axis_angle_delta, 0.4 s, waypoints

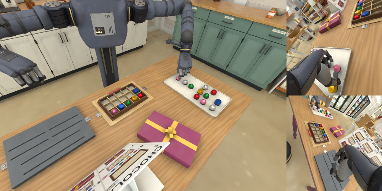R 500 -300 179, 0 0 -100, 50 87 0, 0, tips 17 35 107, 18 58 108, 7 43 74, -10 40 66, -21 39 60. L 424 371 16, 0 0 -100, -92 38 0, 22, tips 17 -21 106, 17 -72 107, 7 -44 74, -10 -40 66, -21 -39 59. Base. Camera 966 -67 515, -64 26 -72, 33 94 4

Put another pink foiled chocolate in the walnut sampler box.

right position: 0.0 0.0 0.0; gripper: 0.1; thumb: 0.0 0.0 0.0; index: 0.0 0.0 0.0; middle: 0.0 0.1 0.0; ring: 0.0 0.0 -0.1; little: 0.0 0.1 -0.1
left position: 0.2 0.0 -1.9; rotation: -0.02 0.00 -1.00 0.5; gripper: 1.3; thumb: 0.0 -0.4 0.0; index: 0.0 0.7 0.0; middle: 0.0 0.0 0.0; ring: 0.0 0.0 0.0; little: 0.0 0.0 0.0
base: 0.0 0.0 0.0
